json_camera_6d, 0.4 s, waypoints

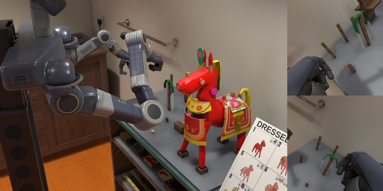R 20 -99 1503, -12 77 63, 74 -35 57, 22, tips 17 21 106, 17 73 107, 6 44 74, -10 40 66, -21 40 59. L -67 -107 1777, 7 94 35, -99 11 -10, 22, tips 17 -21 106, 17 -73 108, 6 -44 74, -10 -40 66, -22 -39 60. Base. Camera 832, -4 -90 -44
{"right": {"position": [0.020, -0.099, 1.503], "rotation": [-0.663, -0.531, 0.529, 0.740, -0.352, 0.574], "gripper": 0.022, "thumb": [0.017, 0.021, 0.106], "index": [0.017, 0.073, 0.107], "middle": [0.006, 0.044, 0.074], "ring": [-0.010, 0.040, 0.066], "little": [-0.021, 0.040, 0.059]}, "left": {"position": [-0.067, -0.107, 1.777], "rotation": [0.127, 0.335, -0.934, -0.989, 0.110, -0.095], "gripper": 0.022, "thumb": [0.017, -0.021, 0.106], "index": [0.017, -0.073, 0.108], "middle": [0.006, -0.044, 0.074], "ring": [-0.010, -0.040, 0.066], "little": [-0.022, -0.039, 0.060]}, "base": [0.000, 0.000, 0.000]}

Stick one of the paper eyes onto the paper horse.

{"right": {"position": [-0.024, -0.054, 1.585], "rotation": [-0.755, -0.403, 0.517, 0.653, -0.394, 0.647], "gripper": 0.022, "thumb": [0.016, 0.021, 0.107], "index": [0.017, 0.073, 0.107], "middle": [0.006, 0.044, 0.074], "ring": [-0.010, 0.040, 0.066], "little": [-0.021, 0.040, 0.059]}, "left": {"position": [-0.083, -0.111, 1.808], "rotation": [0.082, 0.426, -0.901, -0.994, 0.096, -0.045], "gripper": 0.022, "thumb": [0.017, -0.021, 0.106], "index": [0.017, -0.073, 0.108], "middle": [0.006, -0.043, 0.074], "ring": [-0.010, -0.040, 0.066], "little": [-0.021, -0.039, 0.060]}, "base": [0.000, 0.000, 0.000]}
